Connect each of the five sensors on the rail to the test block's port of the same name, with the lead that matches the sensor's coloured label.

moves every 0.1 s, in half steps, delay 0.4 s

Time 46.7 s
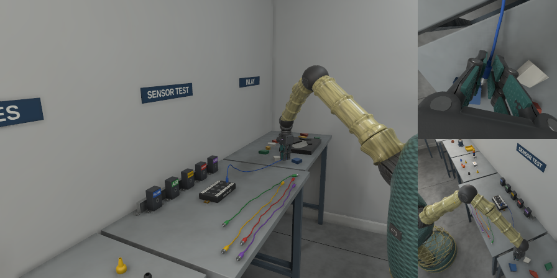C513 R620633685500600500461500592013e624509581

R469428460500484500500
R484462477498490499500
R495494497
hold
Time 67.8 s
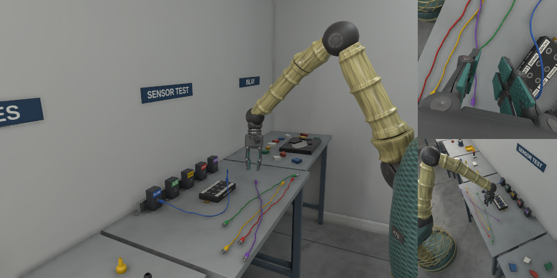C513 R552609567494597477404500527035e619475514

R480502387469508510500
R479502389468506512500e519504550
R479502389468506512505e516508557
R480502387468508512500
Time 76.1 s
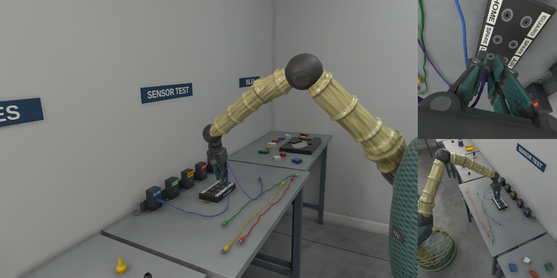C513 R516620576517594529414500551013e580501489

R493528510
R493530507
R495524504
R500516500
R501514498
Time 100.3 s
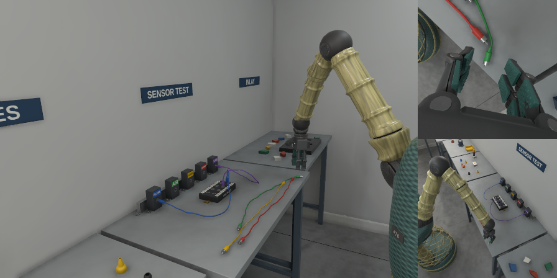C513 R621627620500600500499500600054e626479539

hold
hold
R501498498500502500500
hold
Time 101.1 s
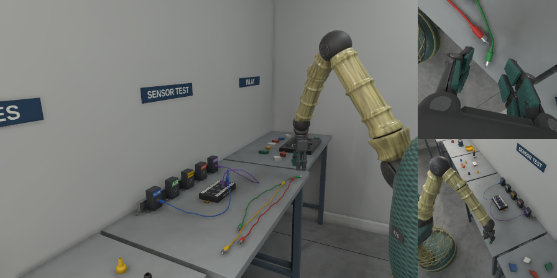C513 R622627620500600500500500600054e625479539

R511546502500494500500
R504538501
R501526498
R501514498
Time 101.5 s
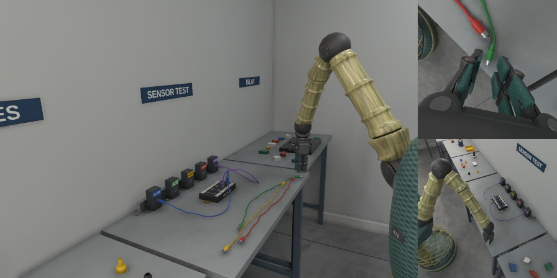C513 R624633621500600500496500600027e627481544

R501506498
hold
hold
R500498500500500500473
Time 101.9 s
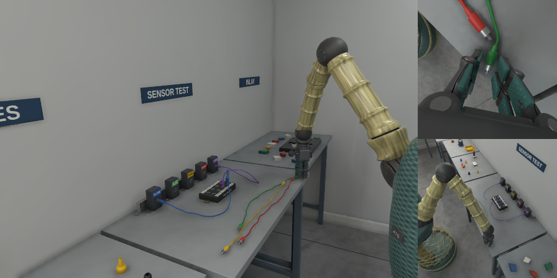C513 R625641621500600500494500600027e628484551

hold
hold
hold
hold
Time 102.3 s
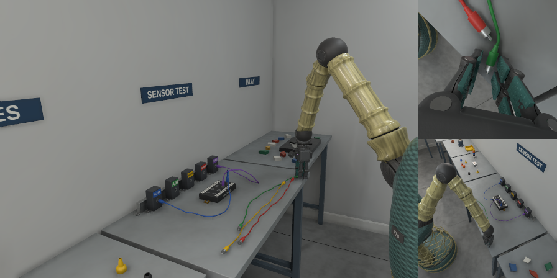C513 R625641621500600500494500600027e628484552

hold
hold
R490466500500498500500
R477434506500492500500
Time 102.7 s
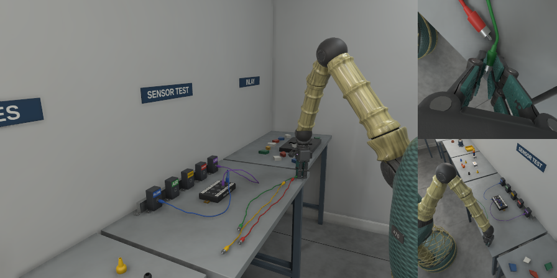C513 R625641621500600500494500600013e628484552

R455422516501482498500
R438430530501474498500e493492475
R423454549500470500500
R418484560499468502500
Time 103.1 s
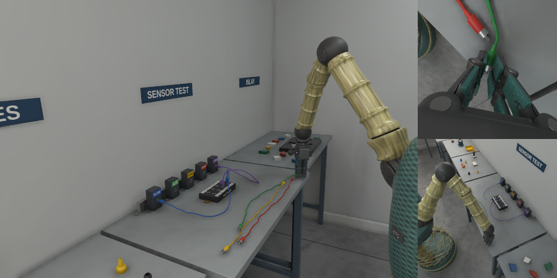C513 R624637622500600500493500600013e627483550

R417512564500466500500
R425532560500468500500
R448554547502474501500
R476566532502480501500
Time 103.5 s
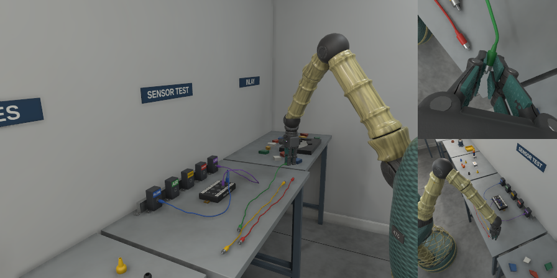C513 R609624630500600500473500596013e625481544

R493560517
R498542506501496503500
R502522501
R503508499502500501511
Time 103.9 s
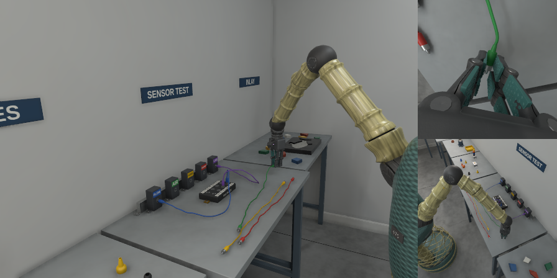C513 R596633642501600500452501588013e620491556

R501502498
hold
hold
hold
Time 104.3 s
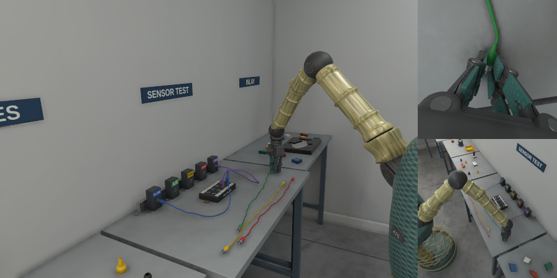C513 R596641644500600500449500586013e619496563

hold
hold
hold
hold
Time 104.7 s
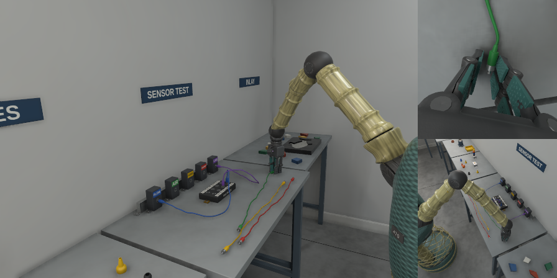C513 R596641644500600500449500586024e619496563

hold
hold
hold
hold
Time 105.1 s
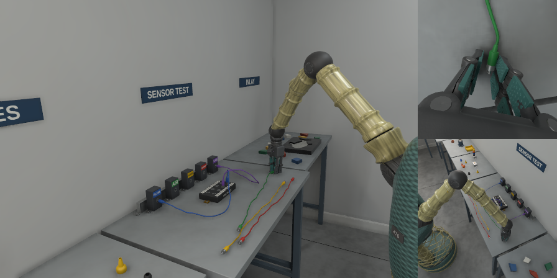C513 R596641644500600500449500586024e619496563

hold
hold
hold
hold
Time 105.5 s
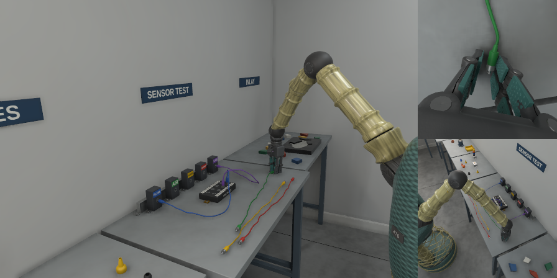C513 R596641644500600500449500586024e619496563

hold
hold
hold
hold
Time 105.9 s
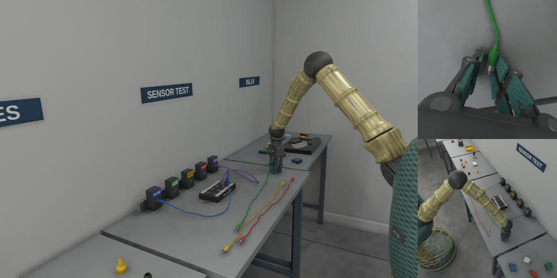C513 R596641644500600500449500586024e619496563

R499468497
R501438491500498500506
R502426470500488500500e528456456
R501430442500478500516e536450447
R501456418500472500500e533452445
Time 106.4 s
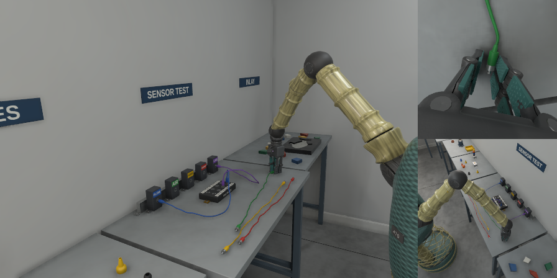C513 R596641644500600500449500586024e619496563

R501488403498468499509e528460452
R502506402499466497500e527466458
R503508403498468499506e527468458
R503504407500472500500e522474461
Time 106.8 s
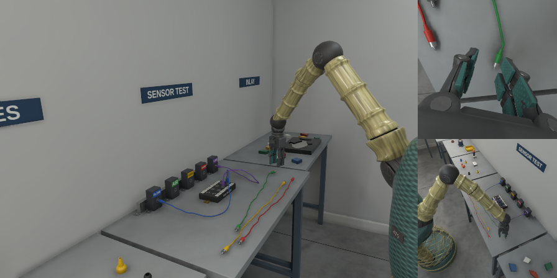C513 R595626636499600501440499580040e624487554

R501504418500476500500
R501504435498484499500
R501504452
R501502474
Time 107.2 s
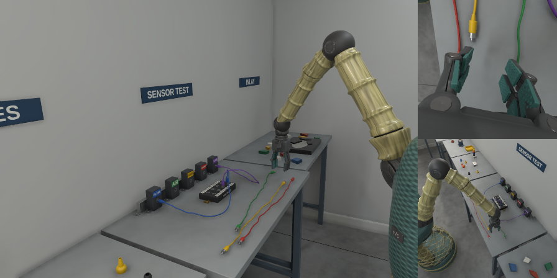C513 R596627614500600500422500563056e630479543

R500500490
R499500497
hold
R499498497500498500500
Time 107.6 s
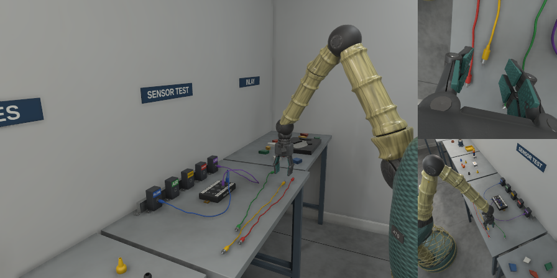C513 R596627601500600500416500555056e632475536

hold
R501502498500500500476
R498518496
R495536489500502500470
